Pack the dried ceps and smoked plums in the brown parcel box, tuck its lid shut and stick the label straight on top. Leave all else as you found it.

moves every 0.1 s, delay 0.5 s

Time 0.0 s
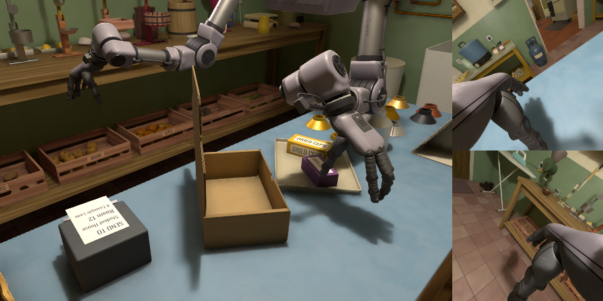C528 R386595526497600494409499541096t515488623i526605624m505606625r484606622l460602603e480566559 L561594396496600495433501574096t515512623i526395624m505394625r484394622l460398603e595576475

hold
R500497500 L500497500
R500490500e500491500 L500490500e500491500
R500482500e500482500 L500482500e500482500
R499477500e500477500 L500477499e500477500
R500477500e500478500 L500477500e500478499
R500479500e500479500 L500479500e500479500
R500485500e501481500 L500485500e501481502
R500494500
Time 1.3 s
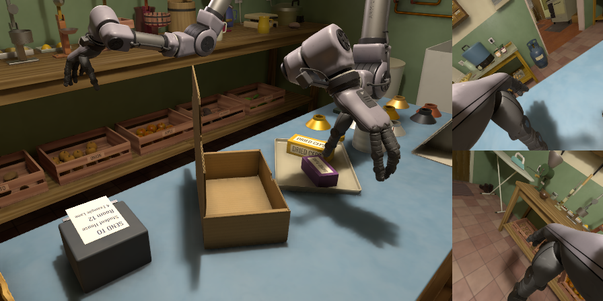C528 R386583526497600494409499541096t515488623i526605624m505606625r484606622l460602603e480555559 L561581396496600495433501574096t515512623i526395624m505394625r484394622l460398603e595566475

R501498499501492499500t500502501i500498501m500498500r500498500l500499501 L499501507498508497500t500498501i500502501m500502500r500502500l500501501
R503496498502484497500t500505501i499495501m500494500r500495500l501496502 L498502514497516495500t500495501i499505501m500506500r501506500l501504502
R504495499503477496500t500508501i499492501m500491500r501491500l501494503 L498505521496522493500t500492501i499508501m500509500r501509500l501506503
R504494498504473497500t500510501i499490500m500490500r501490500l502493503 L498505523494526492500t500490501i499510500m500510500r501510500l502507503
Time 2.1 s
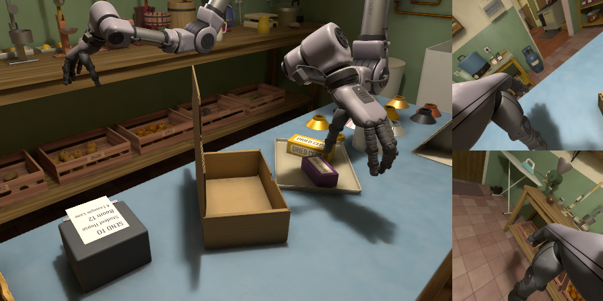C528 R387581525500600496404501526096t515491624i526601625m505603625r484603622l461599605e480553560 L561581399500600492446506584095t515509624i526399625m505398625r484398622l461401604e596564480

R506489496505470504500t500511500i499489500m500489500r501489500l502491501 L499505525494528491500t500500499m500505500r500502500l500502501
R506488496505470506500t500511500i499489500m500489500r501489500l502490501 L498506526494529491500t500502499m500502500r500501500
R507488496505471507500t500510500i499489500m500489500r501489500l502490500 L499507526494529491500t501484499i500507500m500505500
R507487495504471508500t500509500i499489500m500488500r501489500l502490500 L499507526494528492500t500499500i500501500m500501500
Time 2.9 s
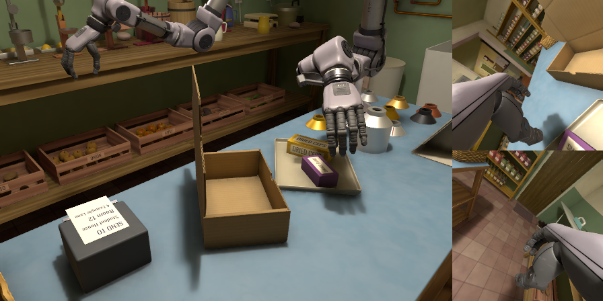C528 R391572523492599510419499442043t515517625i523575626m505576625r487575622l465580610e478554572 L560586420511594468530527591069t515494625i524410626m505410625r485410622l463410609e609562519

R509487493504475511500t500504500l501495500 L499506523495526492500
R508487494503478511500t500506498i500495498m500497499 L499507521496525493500
R508489494502480510500t500501500i500499500m500499500 L500510518496522493500
R507491495502483508500t500501500 L500514513497518494500
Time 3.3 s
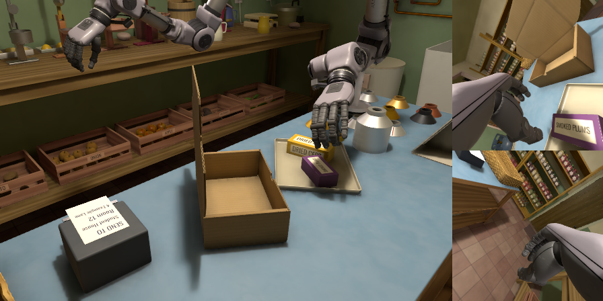C528 R394566520473596509451495413019t515529625i522564626m505562626r488562622l468568610e478554578 L559588431507589455568529568068t515495625i524411626m505411625r485410622l463411609e618555533

R505493496501488506500 L499517505499511497500
R504495496500491505500m500501500 L499517499500506499500
R502497498500495503500 L500512498500502499500
R501498500500498501500 L500507499
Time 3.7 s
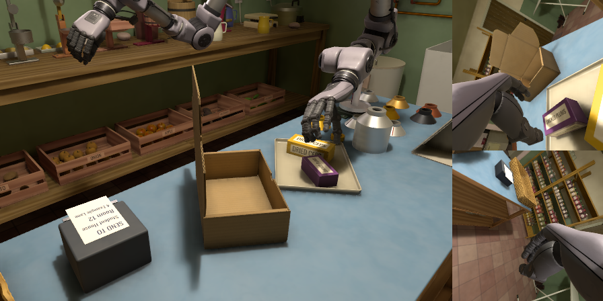C528 R397560517455589502486495401008t515535624i521558625m505559625r488560622l469562610e477553583 L559590440499584446591523535069t515495625i524411626m505411625r485410622l463411609e625549539

R500499500500499500500 L499502499500500500500
R500500500 L500501500
L500500500
hold
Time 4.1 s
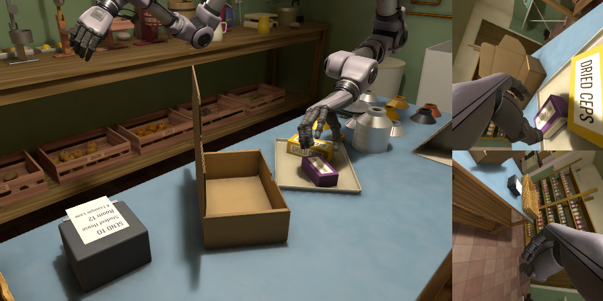C528 R399558515447585495504496400010t515535624i521559626m505559625r488560622l469561610e477553586 L559597442495583445596519521069t515495625i524411626m505411625r485410622l463411609e631548536

hold
L499513496t500497500i500502500m500503500r500503500l501503500
L499526492t500496500i500504500m500505500r500505500l501505500
L499528491m500505500l501505500
